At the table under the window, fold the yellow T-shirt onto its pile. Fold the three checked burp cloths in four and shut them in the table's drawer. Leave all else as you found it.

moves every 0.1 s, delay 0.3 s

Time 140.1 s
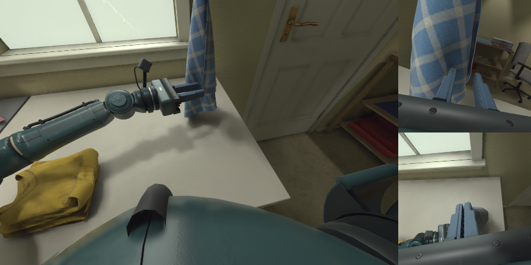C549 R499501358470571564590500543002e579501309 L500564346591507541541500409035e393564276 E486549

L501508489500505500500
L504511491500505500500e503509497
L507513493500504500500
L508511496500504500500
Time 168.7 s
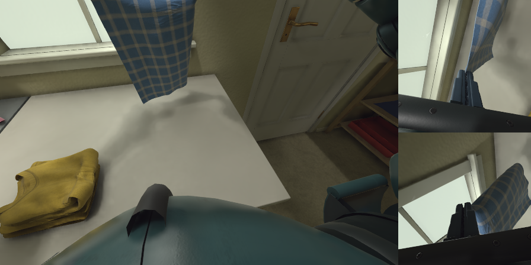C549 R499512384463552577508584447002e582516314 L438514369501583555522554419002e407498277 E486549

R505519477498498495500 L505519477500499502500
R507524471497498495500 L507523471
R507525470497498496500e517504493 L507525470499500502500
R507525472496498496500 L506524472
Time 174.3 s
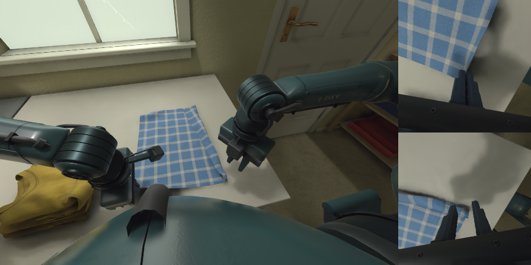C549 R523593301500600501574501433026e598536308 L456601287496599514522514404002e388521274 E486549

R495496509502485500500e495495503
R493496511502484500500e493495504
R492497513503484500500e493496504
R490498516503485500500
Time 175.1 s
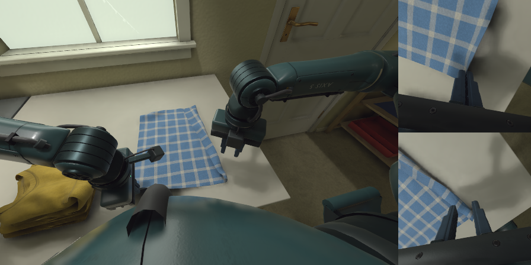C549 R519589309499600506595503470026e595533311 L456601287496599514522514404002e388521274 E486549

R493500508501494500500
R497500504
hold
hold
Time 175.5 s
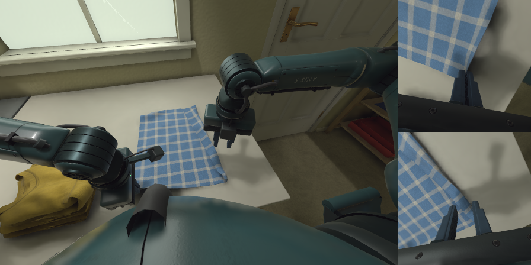C549 R514589315498600508599503486026e591533313 L456601287496599514522514404002e388521274 E486549

R500500500
R499500501500499500493
R493500505500496500500
R486501511500492499493
R479502518500488499493
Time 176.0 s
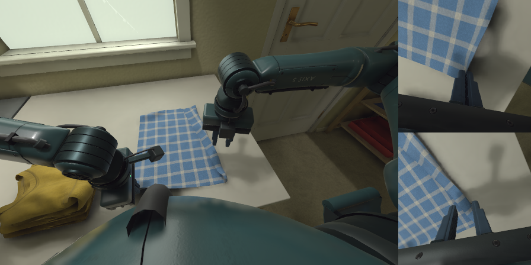C549 R514589315498600509599503487026e591533313 L456601287496599514522514404002e388521274 E486549

R474502523501485499500
R473503526501483499496
R474504526501482499500
R476506527501483499497
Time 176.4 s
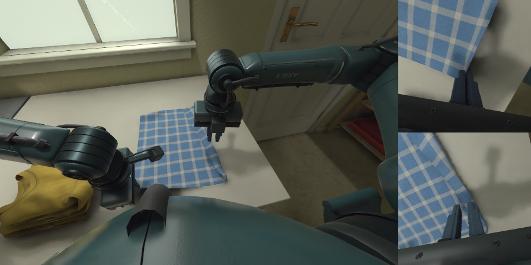C549 R507589321498600508600502501012e585533316 L456601287496599514522514404002e388521275 E486549

R477506527501483499500
R478507528501484499500e474499506
R479509530501485499500e476501505
R480513533501486499500
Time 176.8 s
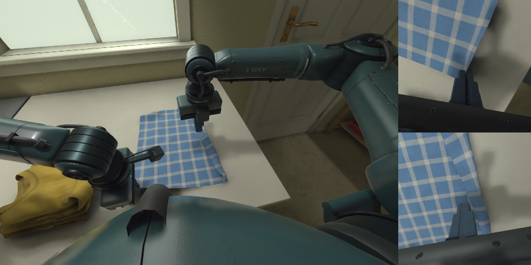C549 R495592334498600508596500529000e572535321 L456601287496599514522514404002e388521274 E486549

R481519532500487499500
R486521525500490499500
R492522516501493500500
R498519509501496500500
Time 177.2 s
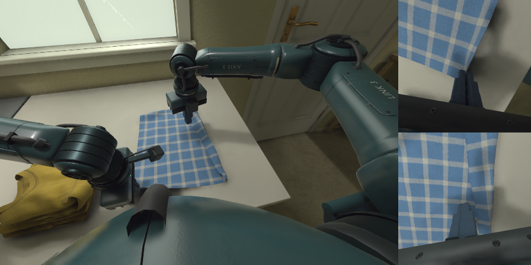C549 R487596346498600508589498546000e563536323 L456601287496599514522514404002e388521274 E486549

R501516504
R501508502
R500503500
R500500500
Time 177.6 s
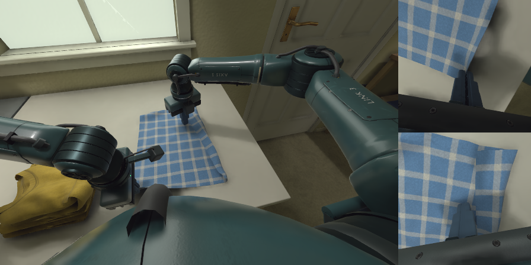C549 R484604352498600508584497554000e557540324 L456601287496599514522514404002e388521274 E486549

hold
R501500501
R503500504
R507500507
R510500511
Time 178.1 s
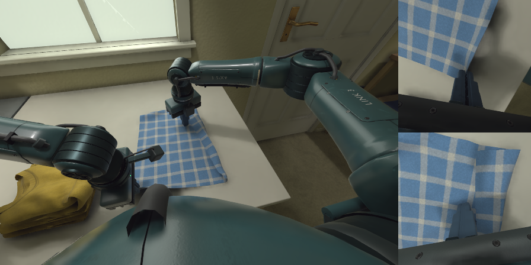C549 R485606352498600509584497554000e557542323 L456601287496599514522514404002e388521274 E486549

R513500515
R514500516
R515500516
R515500515
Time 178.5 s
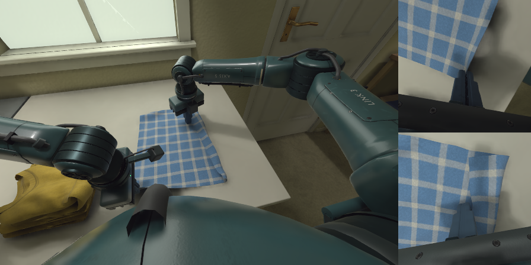C549 R489606357498600508584497554000e559542323 L456601287496599514522514404002e388521274 E486549

R515500515
R515500515
R515500516
R516500515
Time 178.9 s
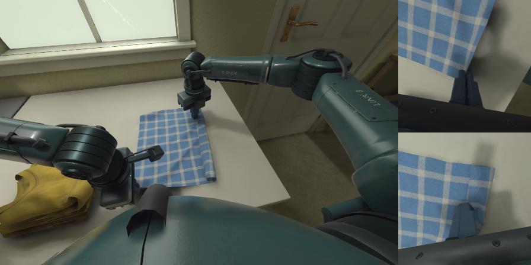C549 R494606362498600508584497554000e562542323 L456601287496599514522514404002e388521274 E486549

R517500515
R518500516
R518500516
R517500515
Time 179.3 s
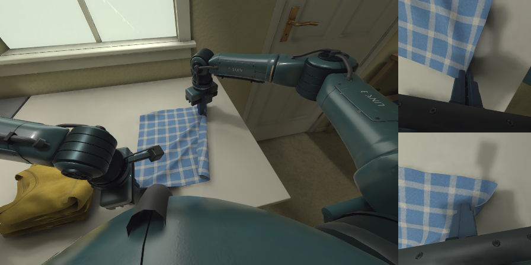C549 R501606369498600508584497554000e565542323 L456601287497599514522514404002e388521274 E486549

R517500513
R515500511
R513499509
R511494506
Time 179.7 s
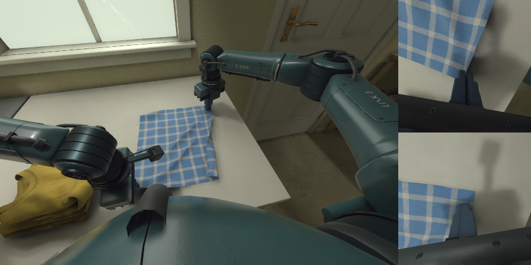C549 R508605375498600508584497554000e567542322 L456601287496599514522514404002e388521274 E486549

R509487504
R507482502
R505481501
R504485500
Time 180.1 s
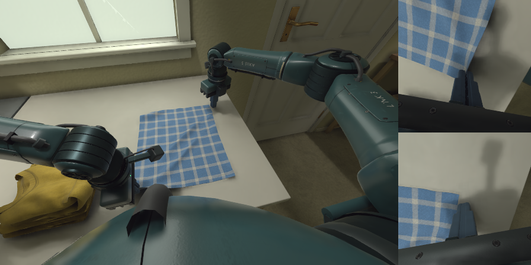C549 R514604378498600508584497554000e569542322 L456601287496599514522514404002e388521274 E486549

R502489500
hold
hold
R500500499
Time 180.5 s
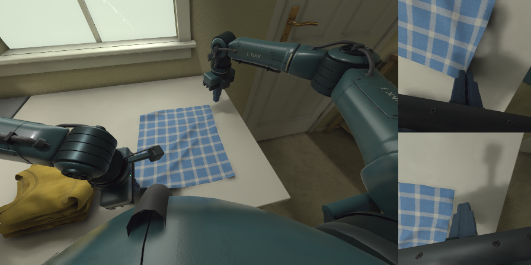C549 R516597379498600509584497554000e571539321 L456601287496599514522514404002e388521274 E486549

hold
hold
R502497491500496500530
R502494481500492499500
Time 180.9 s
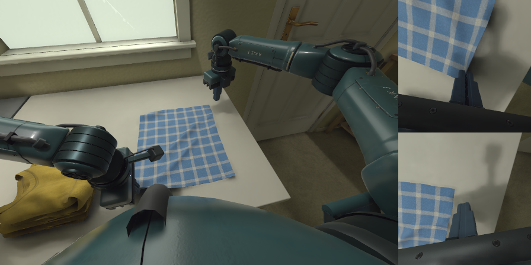C549 R516596379498600509584497554000e571538321 L456601287496599514522514404002e388521274 E486549

R503490471499488499500
R503489464499485499500
R503489460499483499500
R503490460499483498500e519491492
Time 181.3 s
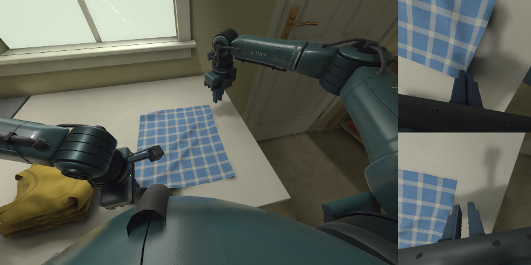C549 R516594373498600509580496560017e575537320 L456601287496599514522514404002e388521274 E486549

R503492462498483498500
R503494463498483498500
R502497463498483499500
R501498463499483499500
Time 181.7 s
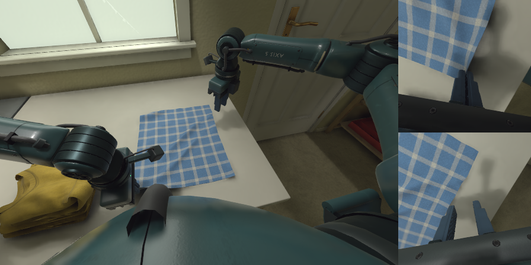C549 R518590357499600507563495578030e584535317 L456601287497599514522514404002e388521274 E486549

R501500464499483499500
R502501465498483499500
R501502465498483499500
R501503465498483499500
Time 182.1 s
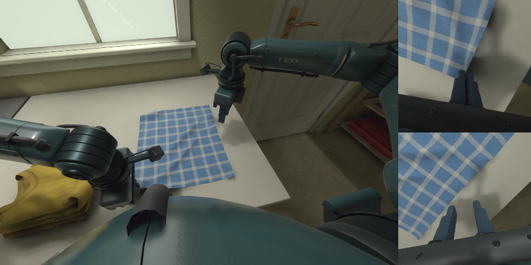C549 R519589341499600506541495591030e590534314 L456601287497599514522514404002e388521274 E486549

R500504466498483500500
R500505466498483500500e505499497
R500506466498483499500
R500507468499483499500
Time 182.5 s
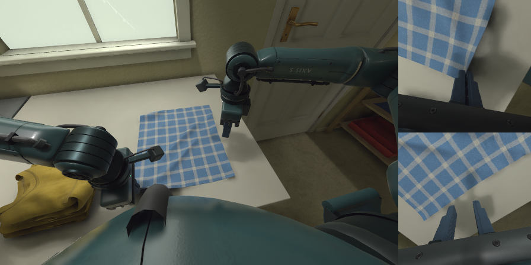C549 R519590325499600503514497599030e594535311 L456601287497599514522514404002e388521274 E486549

R500508471499485499500
R500507475499487500500
R500506481498490500500
R500505487499493500500
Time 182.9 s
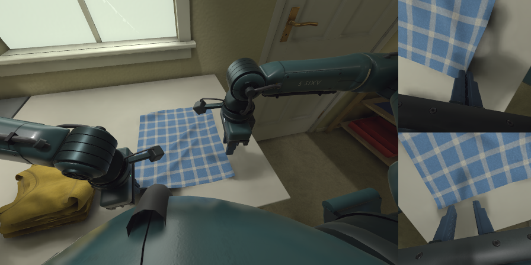C549 R519593313500600502492498600030e595534311 L456601287497599514522514404002e388521274 E486549

hold
R499501498500499500500
hold
R500500500
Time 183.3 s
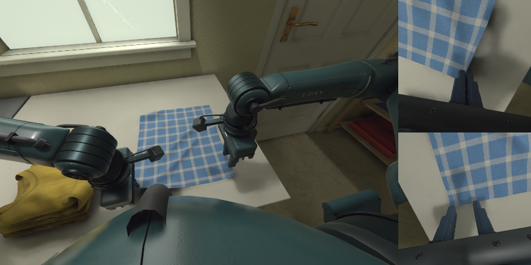C549 R519595305500600500479500598030e594536311 L456601287496599514522514404002e388521274 E486549

R501500500500500500497
R502504498
R502508495
R503513494
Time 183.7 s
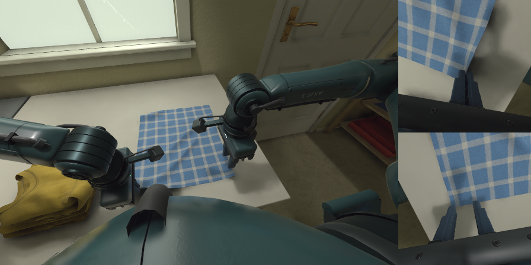C549 R519595305500600500478500598029e594536311 L456601287496599514522514404002e388521274 E486549

R503516494499500500500
R502516495
R501514496
R500511498
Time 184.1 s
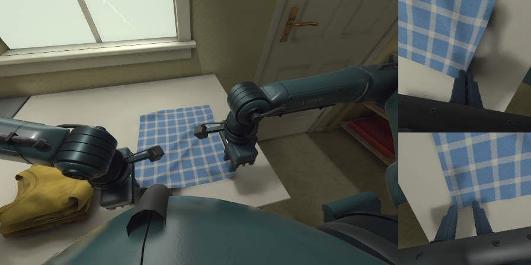C549 R520599303500600500478500598027e595538311 L456601287496599514522514404002e388521274 E486549

R500508499
hold
R500501500
hold
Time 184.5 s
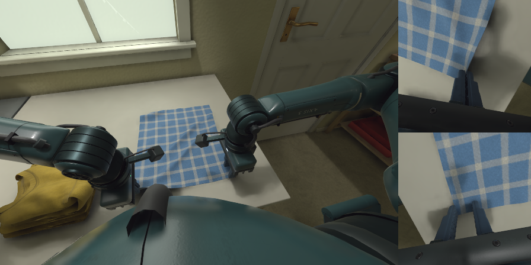C549 R520605302500600500478500598027e595541311 L456601287496599514522514404002e388521274 E486549

hold
R500501500
R500502500
R500502500
R500502500
R500502500
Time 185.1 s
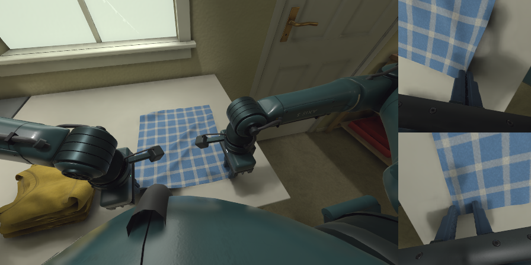C549 R520606302500600500478500598027e595542311 L456601287496599514522514404002e388521274 E486549

R500503500
R500503500
R500503500
hold
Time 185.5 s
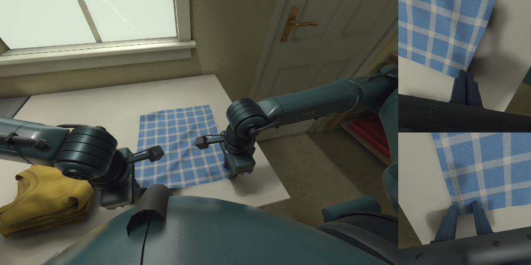C549 R520607302500600500478500598027e595542311 L456601287496599514522514404002e388521274 E486549

hold
R500503500500500500493
R500502500
hold
R500502499499500499493
hold
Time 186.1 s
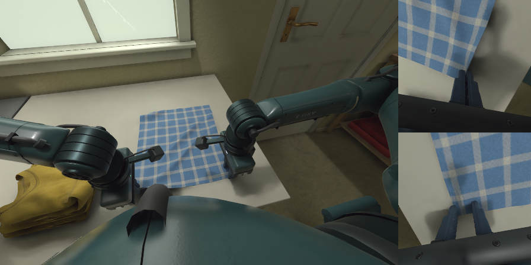C549 R520607302500600500478499598021e595543311 L456601287496599514522514404002e388521275 E486549

R501502500500500500495
R501502500
R501502500500500500496
hold
